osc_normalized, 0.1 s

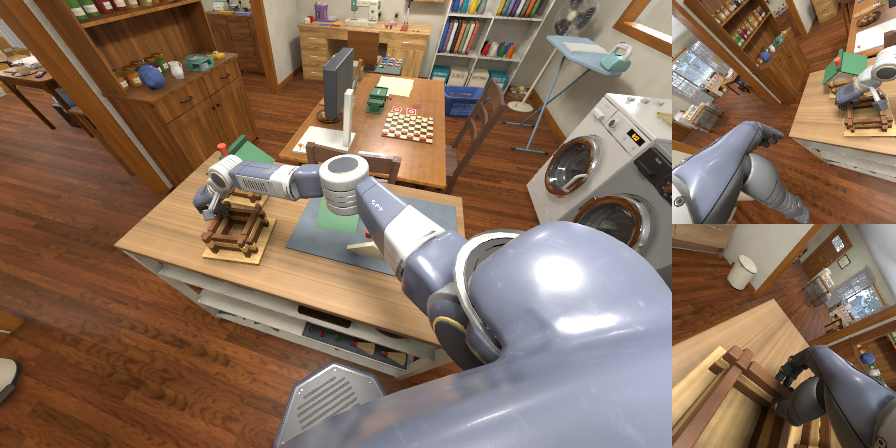R 696 73 101, 18 -7 -98, 59 81 5, 21, tips 15 28 124, 24 64 126, 6 64 126, -10 42 56, -22 41 51. L 465 306 427, 0 0 -100, -100 0 0, 96, tips 15 12 123, 21 -106 124, 4 -106 125, -13 -107 122, -28 -104 102. Base. Head -28 51. Camera 102 -34 645, 55 -30 -78, -47 -88 0

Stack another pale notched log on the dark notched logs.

[0.000, 0.000, 0.000, 0.000, 0.000, 0.000, 0.52, 0.000, 0.000, 0.000, 0.000, 0.000, 0.000, 0.000, 0.000, 0.000, 0.000, 0.000, 0.013, 0.000, 0.000, 0.000, 0.000, 0.000, 0.000, 0.000, 0.000, 0.000, -1.00, 0.000, 0.000, 0.000, 0.000, 0.000, 0.000, 0.000, 0.000, 0.000, 0.000, 0.000, 0.000, 0.000, 0.000, 0.000, 0.000, 0.000, 0.000, 0.000, 0.000]
